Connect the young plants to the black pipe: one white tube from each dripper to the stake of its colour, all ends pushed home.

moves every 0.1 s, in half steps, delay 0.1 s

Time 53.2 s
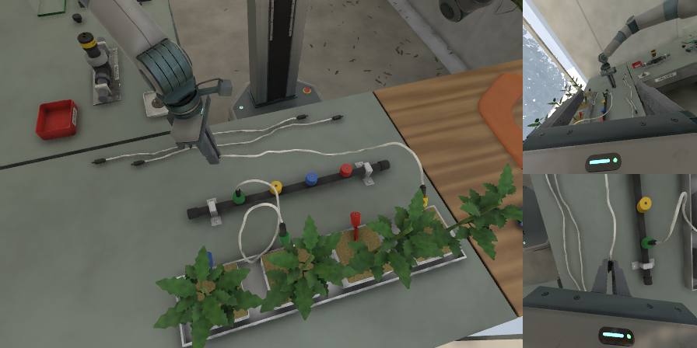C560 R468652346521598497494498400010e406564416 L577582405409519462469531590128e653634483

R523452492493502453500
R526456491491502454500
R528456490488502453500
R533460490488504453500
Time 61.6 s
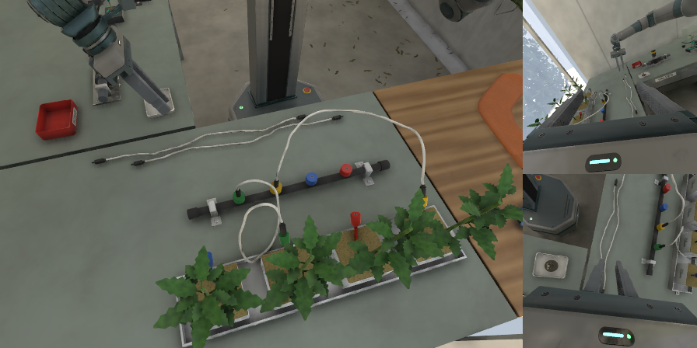C560 R439632368539592495532481407027e378571450 L577582405409519462469531590128e653634483

R444512500492502547500
R447514494491502545500
R452518490491504545500
R454522485492504547500
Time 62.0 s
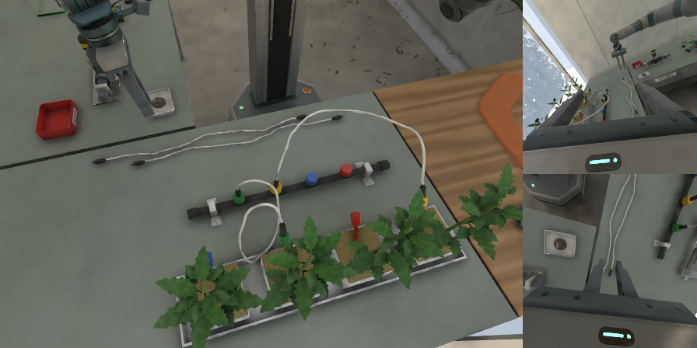C560 R429635368511599490536486408027e378571449 L577582405409519462469531590128e653634483

R459526481492506547500
R463528475492506547500
R467532473489506546500
R470534471489506546500
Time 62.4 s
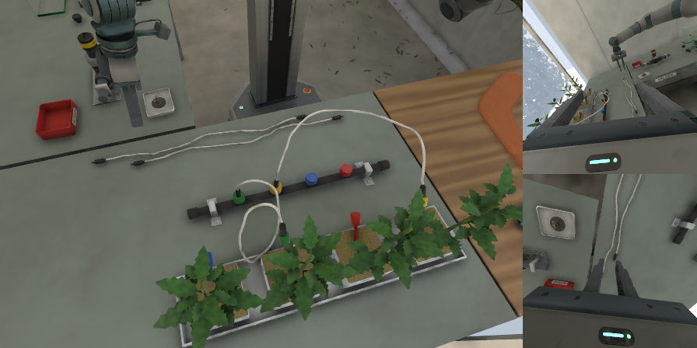C560 R421640364482597485535492407027e382571443 L577582405409519462469531590128e653634483

R475536472489506546500e540508441
R477536473491506545500
R482536473491506545500
R485538476489506546500
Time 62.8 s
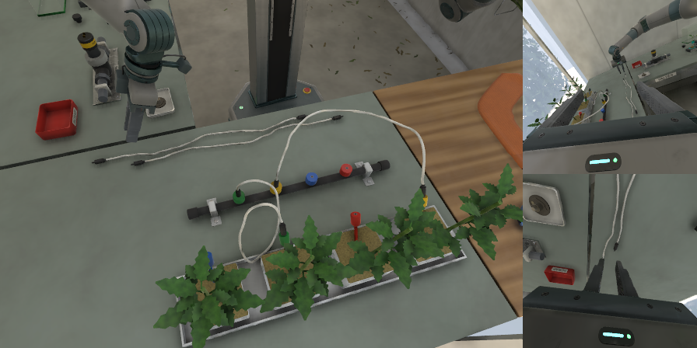C560 R416647358455587481533497406027e388573434 L577582405409519462469531590128e653634483

R490540478491506545500
R493542483493504534500
R497540488495502519500
R496528495498502510500
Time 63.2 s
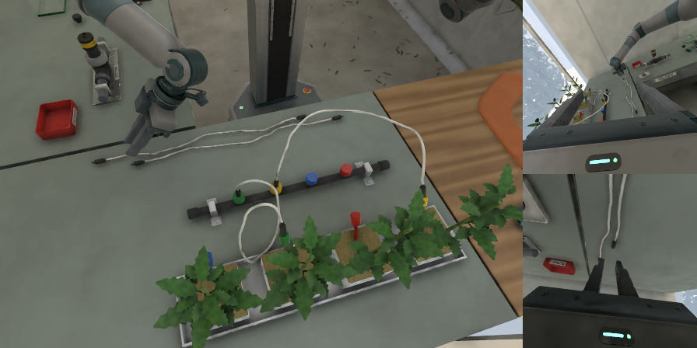C560 R414655354434573479531500405027e398578423 L577582405409519462469531590128e653634483

hold
R501500502
hold
hold
hold
